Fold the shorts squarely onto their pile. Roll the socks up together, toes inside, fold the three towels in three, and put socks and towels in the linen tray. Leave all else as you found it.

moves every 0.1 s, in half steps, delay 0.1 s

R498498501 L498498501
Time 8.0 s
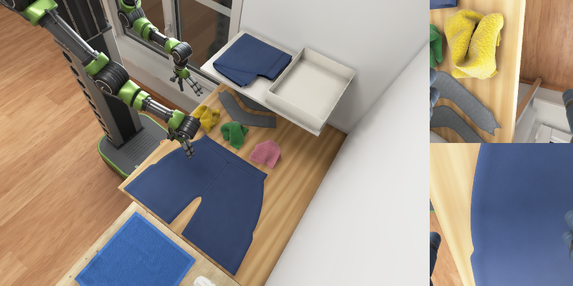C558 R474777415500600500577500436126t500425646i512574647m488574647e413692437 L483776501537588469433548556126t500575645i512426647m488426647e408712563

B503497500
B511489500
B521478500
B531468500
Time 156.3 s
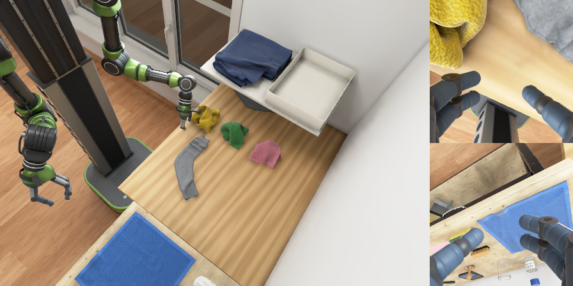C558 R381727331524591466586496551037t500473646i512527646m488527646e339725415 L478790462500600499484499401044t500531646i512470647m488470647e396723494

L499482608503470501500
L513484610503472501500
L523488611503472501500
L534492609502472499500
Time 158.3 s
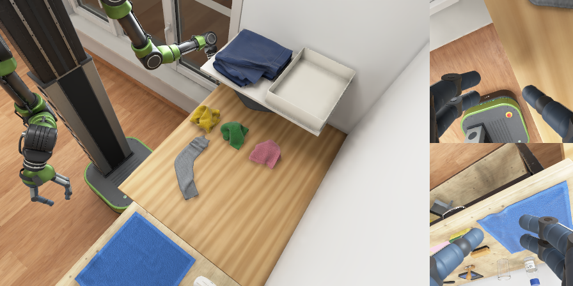C558 R381727331524591466586496551037t500473646i512527646m488527646e339725415 L520792543506600503545500411044t500531646i512470647m488470647e440721507

L589526553503486496500
L594532532503488496500
L592536508503490496500
L577534487
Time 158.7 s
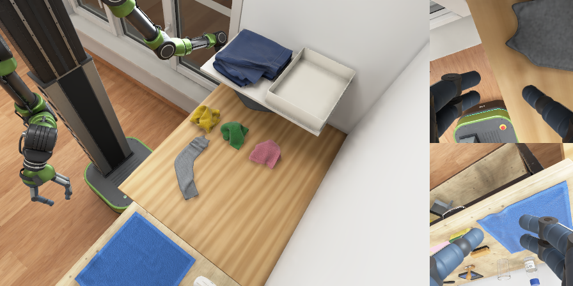C558 R381727331524591466586496551037t500473646i512527646m488527646e339725415 L537798550507600504552500415044t500531646i512470647m488470647e455713517

L558526477
L532514480
hold
hold
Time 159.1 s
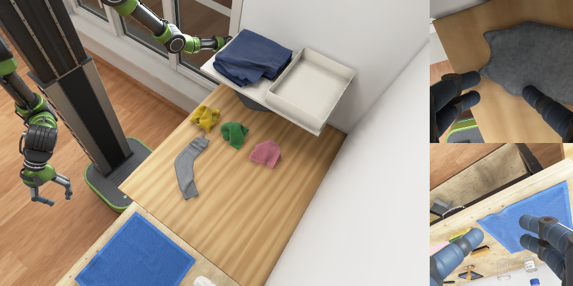C558 R381727331524591466586496551037t500473646i512527646m488527646e339725415 L543801547507600505553500415044t500531646i512470647m488470647e463708519

hold
hold
hold
L502500499
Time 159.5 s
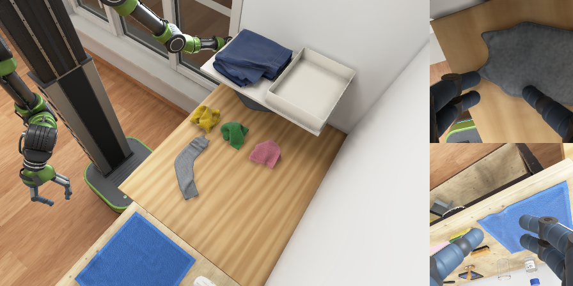C558 R381727331524591466586496551037t500473646i512527646m488527646e338725415 L543801547508600505553500415044t500531646i512470647m488470647e463708519

L505500497
L510502494
L514502492
L517502490
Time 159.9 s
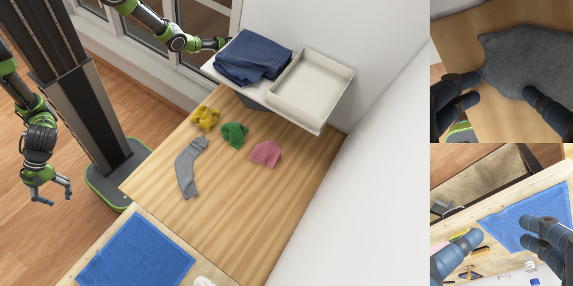C558 R381727331524591466586496551037t500473646i512527646m488527646e338725415 L545802546508600505553500415044t500531646i512470647m488470647e465707519

L516504488
L517506490
L516508491
L512508493
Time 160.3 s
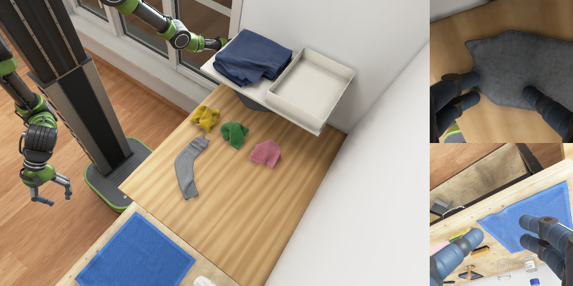C558 R381727331524591466586496551037t500473646i512527646m488527646e338725415 L548803545508600505553500415044t500531646i512470647m488470647e470703521

L506508494
hold
hold
L496500497
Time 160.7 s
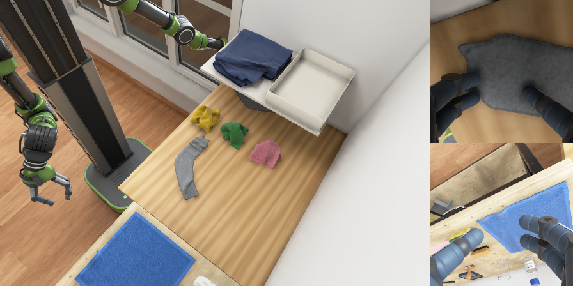C558 R381727331524591466586496551037t500473646i512527646m488527646e338725415 L550804544508600505553500415044t500531645i512470647m488470646e474699522

hold
hold
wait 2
Lt500495500i500505500m500505500
hold
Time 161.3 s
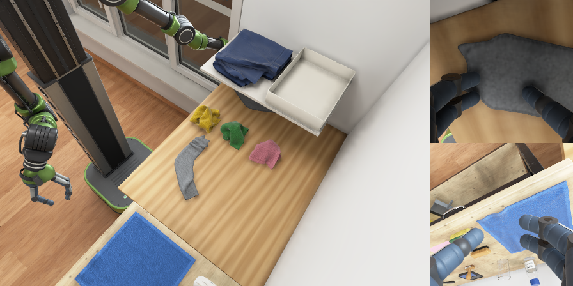C558 R381727331524591466586496551037t500473646i512527646m488527646e339725415 L550804544508600505553500415043t500530645i512470647m488470646e474699522

Lt500495500i500505500
Lt500495500i500505500m500504500
Lt500495500i500505500m500504500
Lt500495500i500505500m500504500
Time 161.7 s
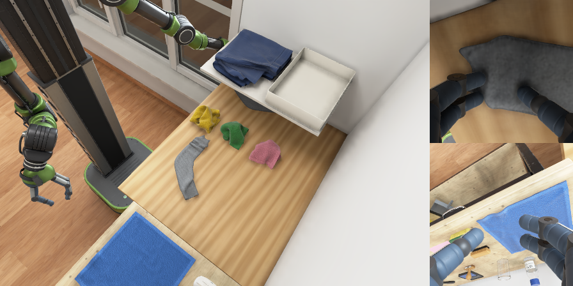C558 R381727331524591466586496551037t500473646i512527646m488527646e339725415 L550804544508600505553500415031t500524645i512477647m488475646e474699522

Lt500495500i500505500m500504500
Lt500495500i500505500m500504500
Lt500495500i500505500m500504501
Lt500495500i500505500m500504501
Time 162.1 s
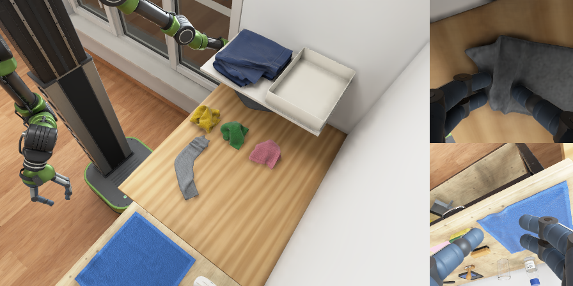C558 R381727331524591466586496551037t500473646i512527646m488527646e338725415 L550804544508600505553500415021t500519645i512482647m488480646e474699522

Lt500495500i500506500m500504500
Lt500495500i500506500m500505500
Lt500495500i500506500m500505500
Lt500495500i500506500m500505500
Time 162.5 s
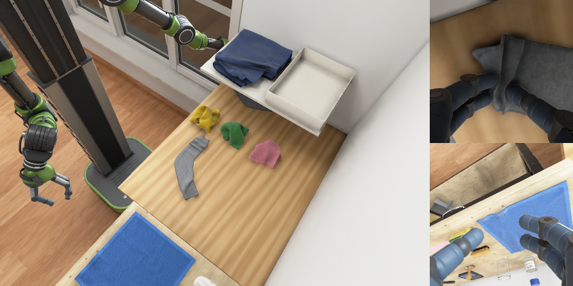C558 R381727331524591466586496551037t500473646i512527646m488527646e339725415 L550804544508600505553500415010t500513645i512488647m488484646e474699522

Lt500495500i500506499m500505500
Lt500495500i500506499m500505500
Lt500495500i500506499m500504500
Lt500495500m500505500
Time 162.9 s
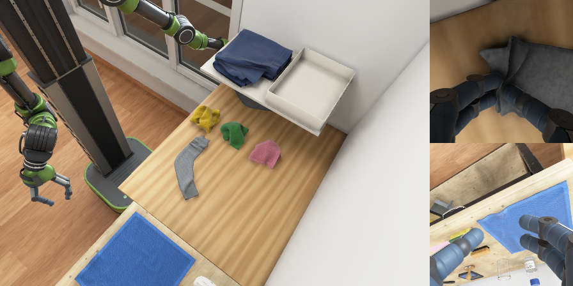C558 R381727331524591466586496551037t500473646i512527646m488527646e339725415 L550804544508600505553500415000t500509646i512493647m488489647e474699522

Lt500499500i500506500m500505500
Li500507499m500505500
Lt500499499m500506500
Lm500507499
Lm500507499
Lt500492497i500507497m500506498
Lt500480490i500516492m500514493
Lt500470482i500524486m500522487
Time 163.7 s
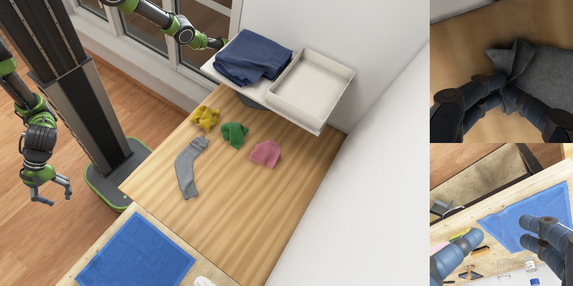C558 R381727331524591466586496551037t500473646i512527646m488527646e339725415 L550804544508600505553500415000t500510647i512495648m488494648e474699522

Lt500468479i500527484m500524485
hold
Li500525485
Lm500523487
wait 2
L483500507
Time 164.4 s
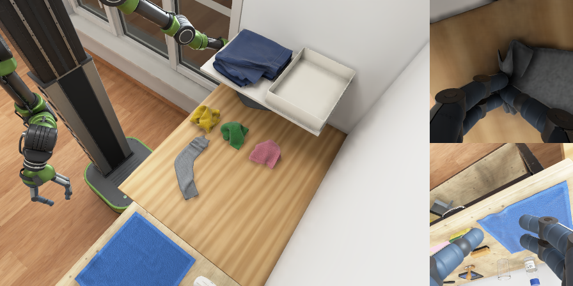C558 R381727331524591466586496551037t500473646i512527646m488527646e339725415 L550804544508600505553500415000t500507645i512498647m488496646e474699522

L472498516
L454494528
L442488535
L433478535497500499500
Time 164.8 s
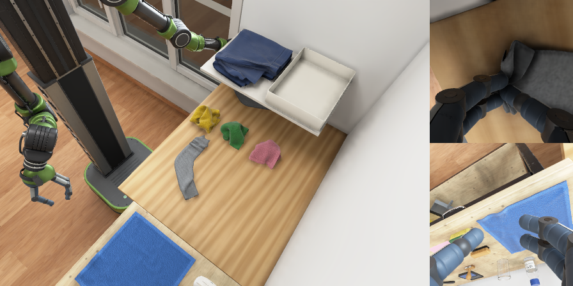C558 R381727331524591466586496551037t500473646i512527646m488527646e338725415 L544804548508600505553500415000t500507645i512498647m488496646e466706521

L430470530t500471481
L430460523496500500500
L432454517
L434450509497500499500
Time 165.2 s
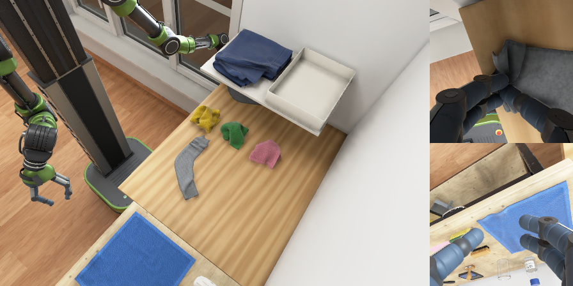C558 R381727331524591466586496551037t500473646i512527646m488527646e339725415 L533798552508600503553498415000t500507645i512499647m488496646e453714517

L436448504497500499500
L439446493
L443444484496500500500
L447446470
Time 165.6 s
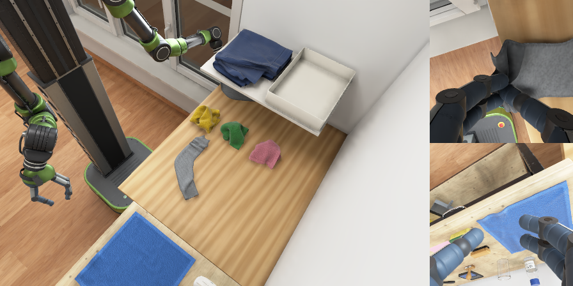C558 R381727331524591466586496551037t500473646i512527646m488527646e339725415 L523789551509600501552496415000t500507645i512499647m488496646e443719512

L449448462496500500500
L451452457
L451454454
L451456449497500502500
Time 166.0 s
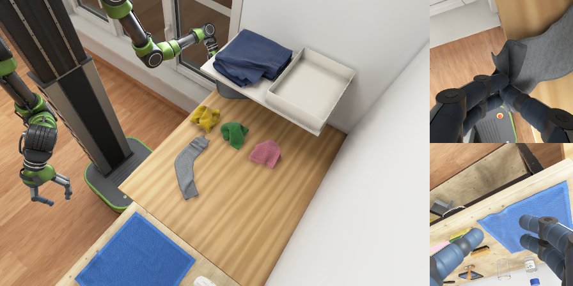C558 R381727331524591466586496551037t500473646i512527646m488527646e339725415 L515781544509600500552495415000t500507645i512499647m488496646e434723505

L453460448
L459466456
L467474466497500499500
L479484479
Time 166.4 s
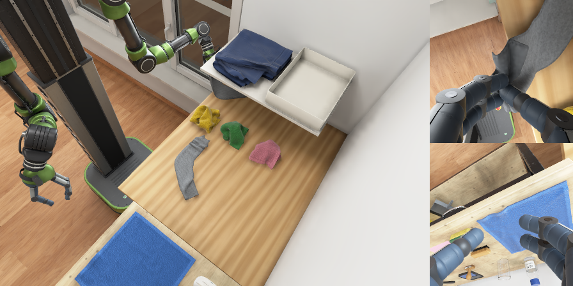C558 R381727331524591466586496551037t500473646i512527646m488527646e338725415 L509775537509600498553494415000t500507645i512499647m488496646e427725499

hold
hold
L497500499
hold
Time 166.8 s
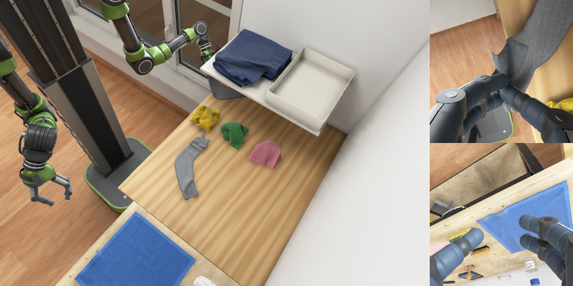C558 R381727331524591466586496551037t500473646i512527646m488527646e339725415 L507774535509600498552493415000t500507645i512499647m488496646e426725498

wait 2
L498496501
R498490501e500490500 L498488501e501490502
R498474501e500474500 L498472501e501474502
R498454501e502458499 L498454501e501458502
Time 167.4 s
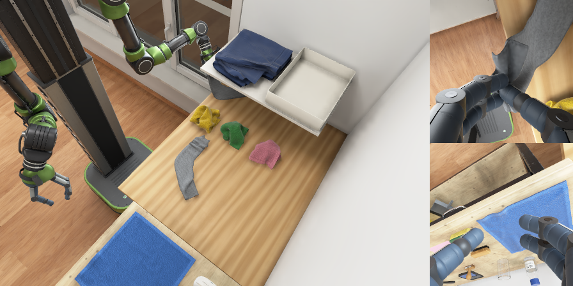C558 R381725331524591466586496551037t500473646i512527646m488527646e339723415 L507773535509600498552493415000t500507645i512499647m488496646e426723498

R497440499e504450495 L497440499e501448502
R497436499e504446495 L497436499e501446502
R497438499e503446496 L497438499e501444502
R497442499e502446499 L497440499e501444502
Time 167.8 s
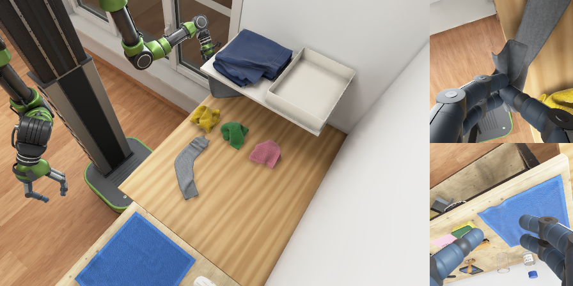C558 R381715331524591466586496551037t500473646i512527646m488527646e339715414 L507763535509600498552493415000t500507645i512499647m488496646e426715498

R498450501e497444504 L498448501e500446500
R498464501e493448508 L498462501e500450500
hold
hold
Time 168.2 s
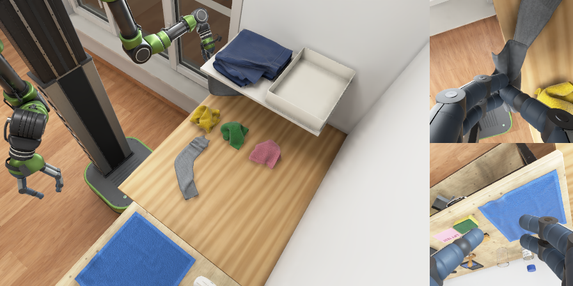C558 R381709331524591466586496551037t500473646i512527646m488527646e339706415 L507756535509600498552493415000t500507645i512499647m488496646e426706498

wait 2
R497498499
L496496497
L490486490
L483472478501502502500
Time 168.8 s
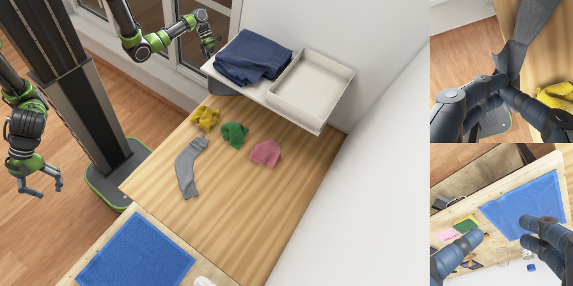C558 R381708331524591466586496551037t500473646i512527646m488527646e338706415 L507755535509600498552493415000t500507645i512499647m488496646e425706498

L470452459502504503500
L459436443500506504500
L448430431500506504500
L443428427500506504500
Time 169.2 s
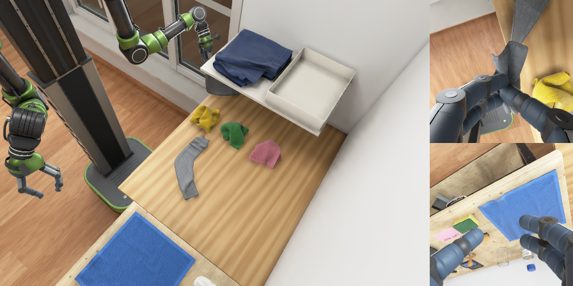C558 R381708331524591466586496551037t500473646i512527646m488527646e338706415 L503748528507600498551495414000t500507645i512499647m488496646e420707493

L438432422501506506500
L435438422501506506500
L434442420501508506500
L434444420500510504500
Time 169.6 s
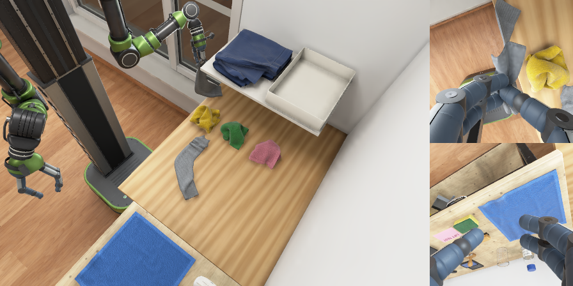C558 R381708331524591466586496551037t500473646i512527646m488527646e338706415 L493737515504600499548497412000t500507645i512499647m488496646e411707487

L438444418500510504500
L443444415498512505500
L454444409497514504500
L463448406496518505500
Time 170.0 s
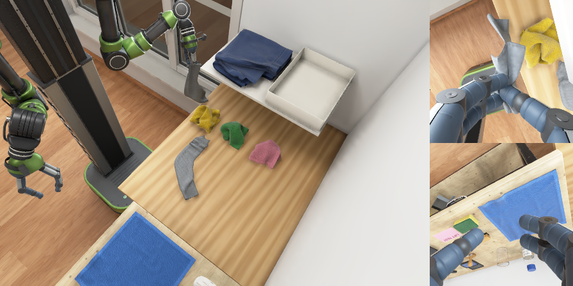C558 R381708331524591466586496551037t500473646i512527646m488527646e338706415 L483727501502600500542499409000t500507645i512499647m488496646e402705484

L478454400495520503500
L492460395494522501500
L506466391494524501500
L516470390491524500500
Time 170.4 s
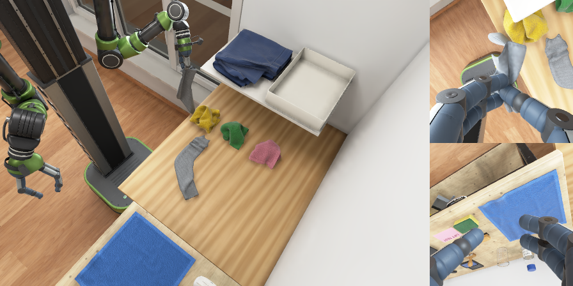C558 R381708331524591466586496551037t500473646i512527646m488527646e338706415 L480720483500600498531498405000t500507645i512499646m488496646e400705488

L524474391489522501500
L528474390488522500500
L530474389488522500500
L527474389488520500500
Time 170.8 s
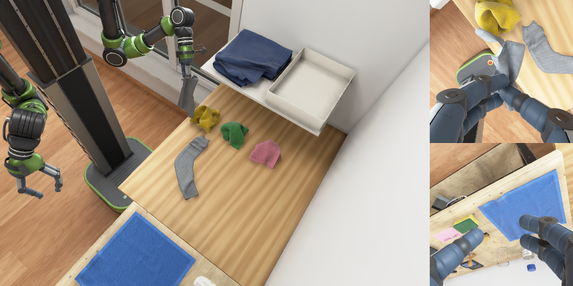C558 R381708331524591466586496551037t500473646i512527646m488527646e338706415 L484715465499600493519493402000t500507645i512499646m488496646e410707491

L525474390489518501500
L523476389489516501500
L520478388488518500500
L519482386486522499500
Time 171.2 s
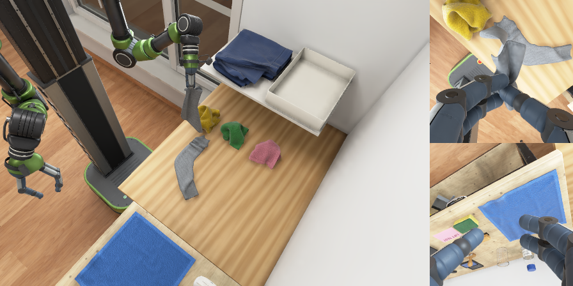C558 R381708331524591466586496551037t500473646i512527646m488527646e338706415 L489711446497599488508488401000t500507645i512499646m488496646e422707489

L515484388483524498500
L513488387482526496500
L508490388480526497500
L505490387481526499500
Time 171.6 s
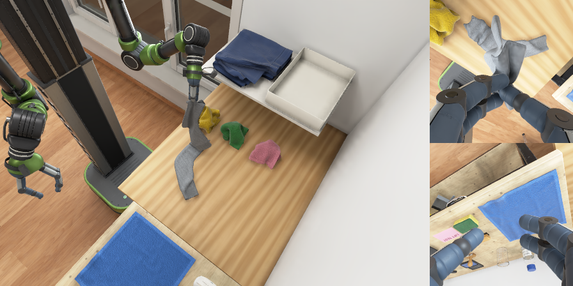C558 R381708331524591466586496551037t500473646i512527646m488527646e338706415 L492709427496598480494480402000t500506644i512499646m488496646e430706484

L503490386483524498500
L497492385486522499500
L493494385486518499500
L488494385486518499500
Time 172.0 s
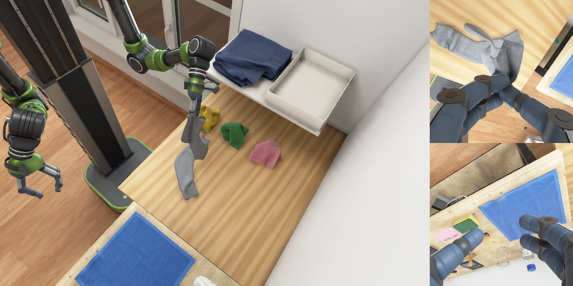C558 R381708331524591466586496551037t500473646i512527646m488527646e338706415 L493708407494596472481471406000t500506644i512499646m488496646e437703477

L480494387487516498500
L476496387489516497500
L471498390489516497500
L464500392489516497500
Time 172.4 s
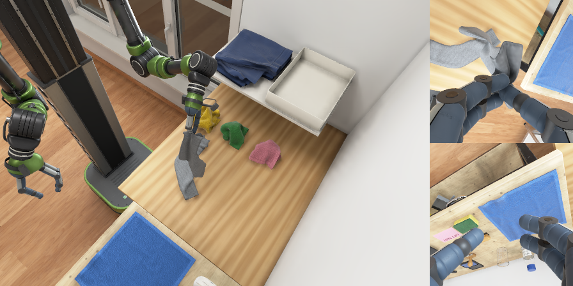C558 R381708331524591466586496551037t500473646i512527646m488527646e338706415 L490707387492594467472466410000t500506644i512499646m488496646e441701469

L460500392491516496500
L457500394491516496500
L455500395492514498500
L453500396492514498500
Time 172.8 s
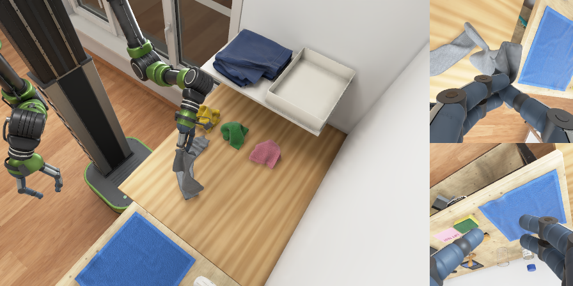C558 R381708331524591466586496551037t500473646i512527646m488527646e338706415 L484708369490593463463462415000t500506644i512499646m488496646e443698461

L452502394494512497500
L451502397494512497500
L457500412494510497500
L466500432495508498500
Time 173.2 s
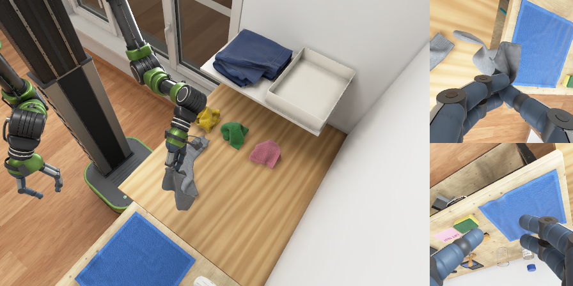C558 R381708331524591466586496551037t500473646i512527646m488527646e338706416 L477708351489591461456460419000t500506644i512499646m488496646e444694451

L479500459
L489498481497502499500
hold
hold
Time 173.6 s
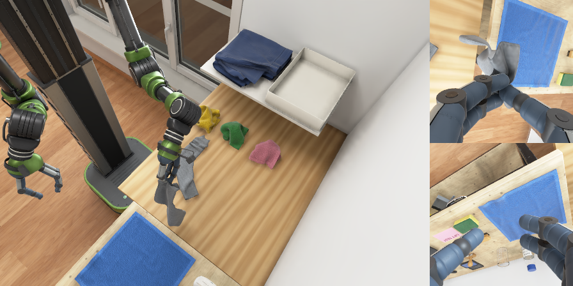C558 R381709331524591466586496551037t500473646i512527646m488527646e338706416 L473708343488591460454459421000t500506644i512499646m488496646e444692448

hold
hold
hold
hold
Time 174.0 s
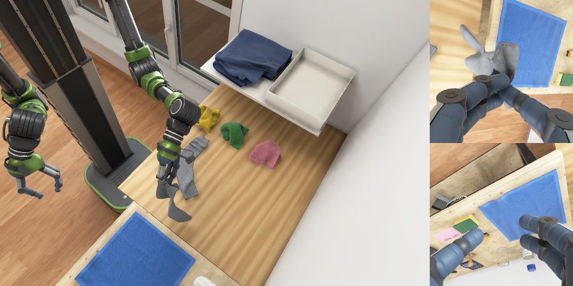C558 R381708331524591466586496551037t500473646i512527646m488527646e338706416 L473708343488591460454459421000t500506644i512499646m488496646e444692448

L500498504
hold
hold
hold
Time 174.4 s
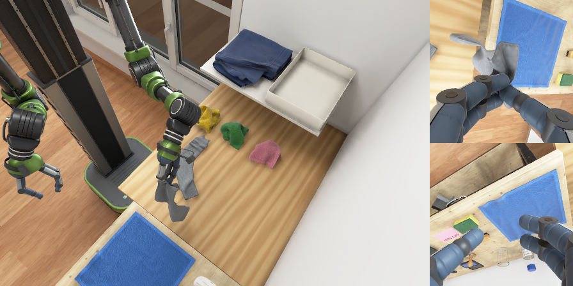C558 R381709331524591466586496551037t500473646i512527646m488527646e338706416 L473708343488591460454459421000t500506644i512499646m488496646e444693449

hold
hold
hold
hold
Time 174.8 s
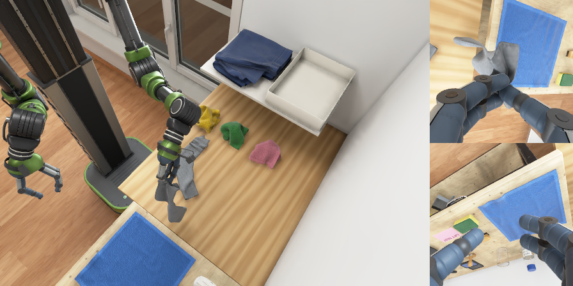C558 R381709331524591466586496551037t500473646i512527646m488527646e338706416 L473708343488591460454459421000t500506644i512499646m488496646e444693449

hold
hold
hold
hold
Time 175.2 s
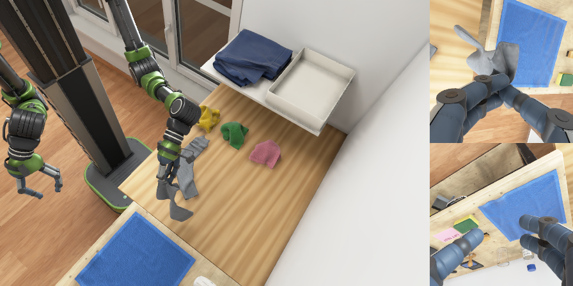C558 R381709331524591466586496551037t500473646i512527646m488527646e338706416 L473708343488591460454459421000t500506644i512499646m488496646e444693449

hold
hold
hold
hold
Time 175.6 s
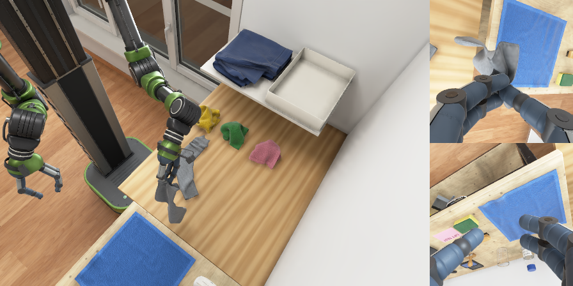C558 R381709331524591466586496551037t500473646i512527646m488527646e338706416 L473708343488591460454459421000t500506644i512499646m488496646e444693449

hold
hold
hold
hold
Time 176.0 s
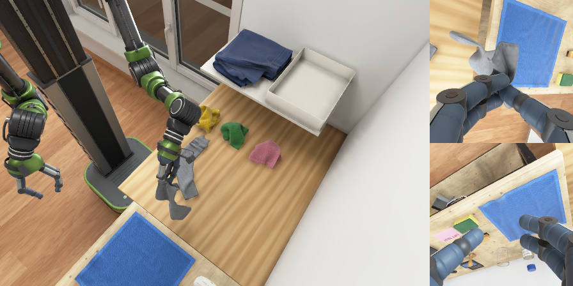C558 R381709331524591466586496551037t500473646i512527646m488527646e338706416 L473708343488591460454459421000t500506644i512499646m488496646e444693449

hold
hold
hold
hold
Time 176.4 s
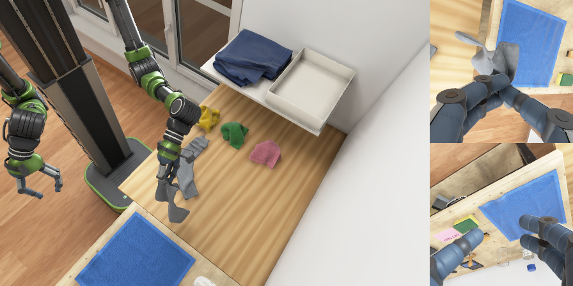C558 R381709331524591466586496551037t500473646i512527646m488527646e338706416 L473708343488591460454459421000t500506644i512499646m488496646e444693449

hold
hold
hold
hold
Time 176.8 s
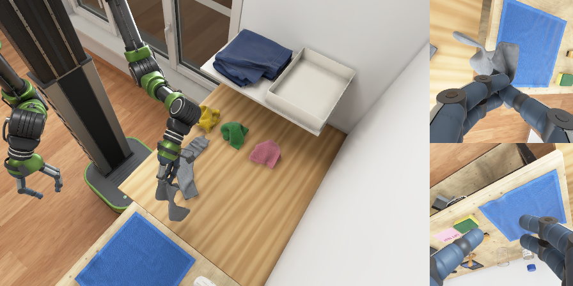C558 R381709331524591466586496551037t500473646i512527646m488527646e338706416 L473708343488591460454459421000t500506644i512499646m488496646e444693449

hold
hold
hold
hold
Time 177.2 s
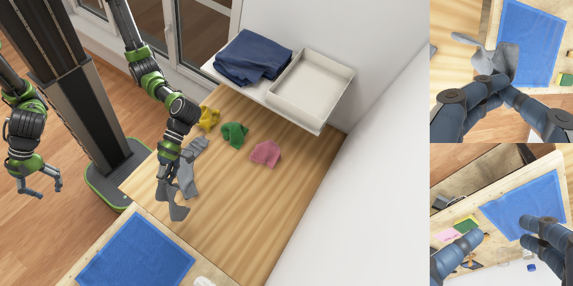C558 R381709331524591466586496551037t500473646i512527646m488527646e338706416 L473708343488591460454459421000t500506644i512499646m488496646e444693449

hold
hold
hold
hold
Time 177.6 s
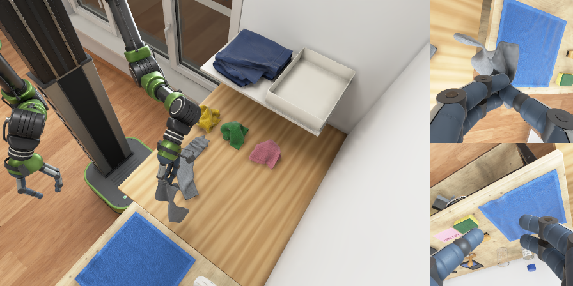C558 R381709331524591466586496551037t500473646i512527646m488527646e338706416 L473708343488591460454459421000t500506644i512499646m488496646e444693449

hold
hold
hold
hold
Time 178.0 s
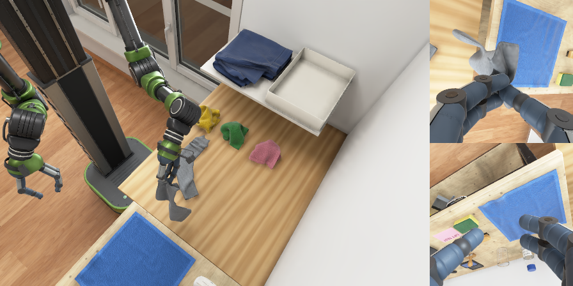C558 R381709331524591466586496551037t500473646i512527646m488527646e338706416 L473708343488591460454459421000t500506644i512499646m488496646e444693449

hold
hold
hold
hold
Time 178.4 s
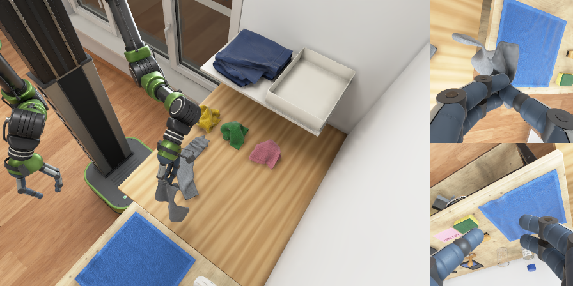C558 R381709331524591466586496551037t500473646i512527646m488527646e338706416 L473708343488591460454459421000t500506644i512499646m488496646e444693449

hold
L498508505
L499520507499502498500
L500536516
